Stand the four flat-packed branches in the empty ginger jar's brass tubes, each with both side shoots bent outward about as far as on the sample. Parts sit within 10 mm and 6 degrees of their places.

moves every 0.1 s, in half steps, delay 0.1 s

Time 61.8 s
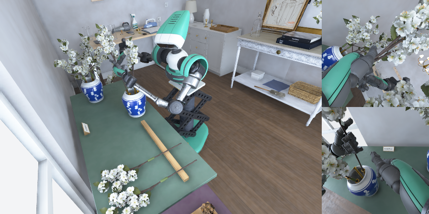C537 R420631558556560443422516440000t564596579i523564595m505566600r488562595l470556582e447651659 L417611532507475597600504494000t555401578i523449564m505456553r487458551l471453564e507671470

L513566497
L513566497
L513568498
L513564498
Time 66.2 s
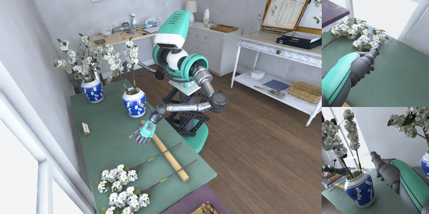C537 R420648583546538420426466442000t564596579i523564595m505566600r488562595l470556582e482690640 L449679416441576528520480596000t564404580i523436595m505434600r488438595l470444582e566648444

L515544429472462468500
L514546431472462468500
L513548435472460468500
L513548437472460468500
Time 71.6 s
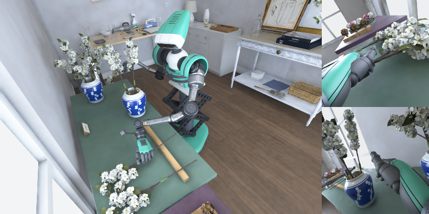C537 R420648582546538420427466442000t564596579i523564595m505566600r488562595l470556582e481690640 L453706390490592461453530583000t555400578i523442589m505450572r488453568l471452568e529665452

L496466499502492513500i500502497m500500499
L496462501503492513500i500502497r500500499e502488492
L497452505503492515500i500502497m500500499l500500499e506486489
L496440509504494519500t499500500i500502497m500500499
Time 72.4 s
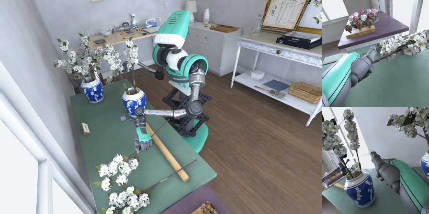C537 R420648582546538420427466442000t564596579i523564595m505566600r488562595l470556582e481690640 L451684396467588466444511582000t554400578i522446583m505450568r488453566l471452566e534662449

L500400578507534536500i500501497m500500498l500500499e569484484
L500396580506536538500i500501497e564482487
L500398582506536538500m500500498r499500498e557486491
L498398581505536538500i500501497m500500498l500500499e550484494
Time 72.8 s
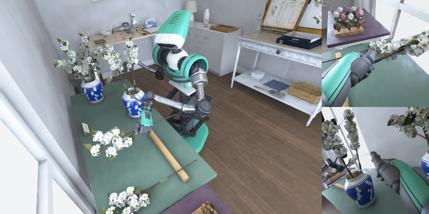C537 R420648582546538420427466442000t564596579i523564595m505566600r488562595l470556582e481690640 L449663412439577480464496593000t554400578i522448580m505451567r488454565l471452565e546659446

L498400581506538538500m500500498e546486495
L495400583506538538500i500501497m500500498r500500498e539490498
L495402583506538538500m500500498l499500499
L495402583506538538500i500501497m500500498
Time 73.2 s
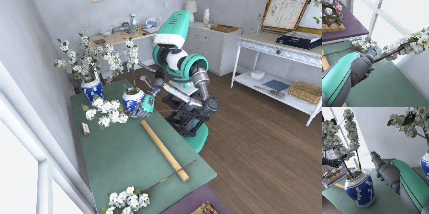C537 R420648582546538420426466442000t564596579i523564595m505566600r488562595l470556582e481690640 L448642430419559501491486599000t554400578i522448578m505451564r487454563l471452564e555657445

L496406581506538538500m500500498r500500498
L494408580506538540500i500501497m500500498l500500499
L492410580506538540500m500499498
L492412580506538540500i500501497m500499498r500500498
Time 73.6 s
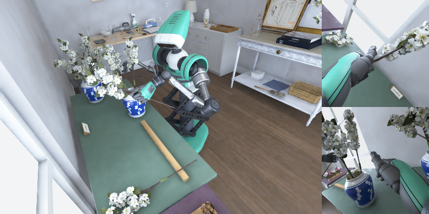C537 R420648582546538420427466442000t564596579i523564595m505566600r488562595l470556582e481690640 L446623448410535526521484596000t554400578i522449575m505452562r488455561l470452563e557658446

L491414582504538540500m500499498l500500499e476522509
L491416582504538540500i500501498e470520508
L491418582506536540500i500500498m500499498r500500498
L491422582506536538500i500500498m500499498l500500499
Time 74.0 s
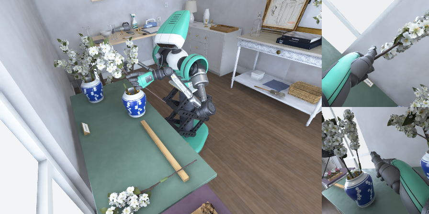C537 R420648582546538420426466442000t564596579i523564595m505566600r488562595l470556582e481690640 L444604465414510550549491587000t554400578i523450573m505452561r488455560l470452562e552663448

L489422582506538538500i500500498
L487420581506538538500i500500498m500499498r500499498
L489422583506538540500i500500498m500499497l500500499
L492426586506536538500i500500498
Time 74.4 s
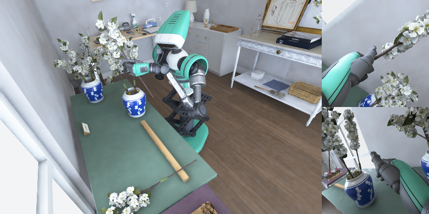C537 R420648582546538420427466442000t564596579i523564595m505566600r488562595l470556582e481690640 L442587483431486571571503570000t554400578i523449570m505452560r488455558l470452561e540666450

L502442588507538536500i500500498r500499498
L518460593505540536500i500500498m500499497l500500499
L534484593505538534500i500500498
L545504589505534527500i500500498r500499498
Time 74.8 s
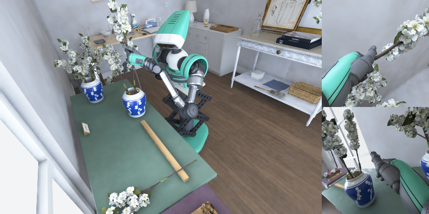C537 R420648582546538420426466442000t564596579i523564595m505566600r488562595l470556582e481690640 L444576502458469585584521549000t554400578i523449568m505453558r488455556l470452560e527669455

L547516579504530521500i500500498m500499497l500500499e515526517
L541518568503526517500i500500498
L529512547502520513500i500500498r500499498
L514506521501510506500i500500498m500499497l500500499
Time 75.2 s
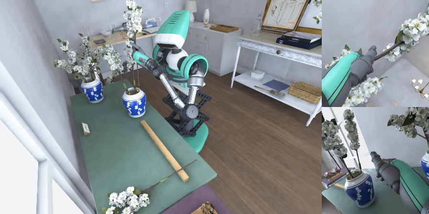C537 R420648583546538420427466442000t564596579i523564595m505566600r488562595l470556582e481690640 L454579518481462591589533532000t554400578i523449566m505454556r488456555l470452559e529674460

Li500500498
L500500500i500500498r499499498
Lm500499498l500500499
L500506502498500500500m500499498
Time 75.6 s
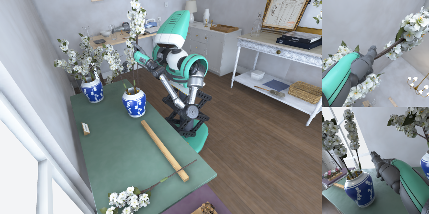C537 R420648582546538420426466442000t564596579i523564595m505566600r488562595l470556582e481690640 L455580519484461591589534530000t554400578i523449564m505455555r488456554l470452558e529675460

L501516504494500501500r500500499
L503524505491498502500
L503528505489498504500m500499499
L503530505489498504500i500500499
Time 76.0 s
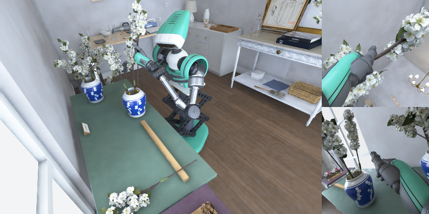C537 R420648582546538420426466442000t564596579i523564595m505566600r488562595l470556582e481690640 L455583520483465592588536530000t554400578i523449564m505455554r488457553l470452557e532675459

L501528504489498502500
L503520505493498503500
L502510502m500500499
hold
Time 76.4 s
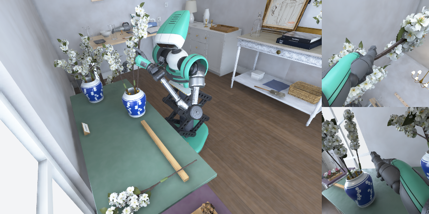C537 R420648582546538420426466442000t564596579i523564595m505566600r488562595l470556582e481690640 L455589521483470594587540529000t554400578i523450563m505455553r488457553l470452557e536677460

hold
Lt501500500
R503488496505500503500 L498504500500500498500
R506464491513500509500 L496512499501502494500
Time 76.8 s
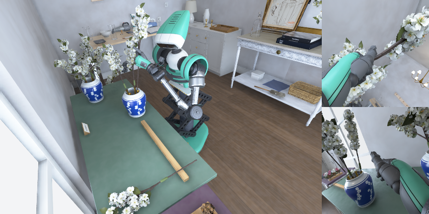C537 R420648582546539420426466442000t564596579i523564595m505566600r488562595l470556582e481690640 L455589521483470594587540529000t554400578i523450563m505456553r488457553l470452557e536677460

R511440486521500517500 L496514499502502492500
R514424482526498524500 L498508500
R517416479529498526500
R517414477529500526500 L500498500500500500500t501501500
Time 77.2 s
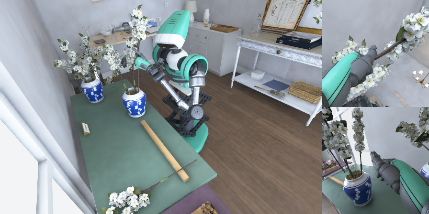C537 R422636580540556428432466436000t564596579i523564595m505566600r488562595l470556582e472684646 L455591521483469594589536528000t555400578i523450563m505456553r488457553l470452557e537677460

R515422479528500524500
R514434482523500519500
R511454488516500513500
R505478495
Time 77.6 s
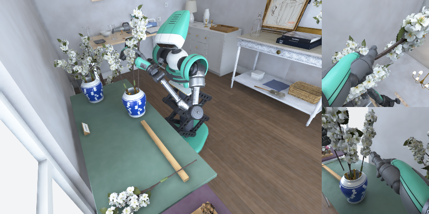C537 R424622576530574440437468429000t564596579i523564595m505566600r488562595l470556582e456668655 L454591521483469594589536528000t556401578i523450563m505456553r488457553l470452557e537677460

hold
L500500502
hold
R495512503494498501500 L502498498504500501500
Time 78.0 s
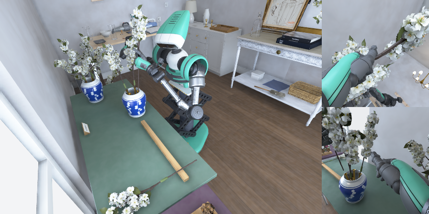C537 R425621576529576441437468429000t564596579i523564595m505566600r488562595l470556582e454664656 L454591521483469594589536528000t556401578i523450563m505456553r488457553l470452557e537677460

R488534508485494501500 L503494496508500502500
R479560514475490501500 L503492495512502502500
R472580519467488499500 L503490495514502503500
R469590520463488501500 L503492495512502502500
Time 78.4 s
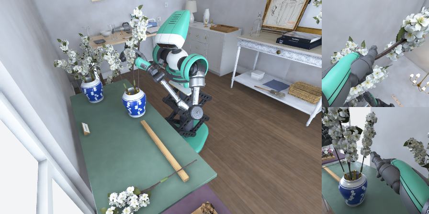C537 R422629578531568434441459430000t564596579i523564595m505566600r488562595l470556582e459673652 L455590520484463592589535530000t556401578i523450563m505456553r488457553l470452557e537679462

R469592520463488501500 L502496498
R474584517467488501500
R477572514473490501500
R484548509481494502500
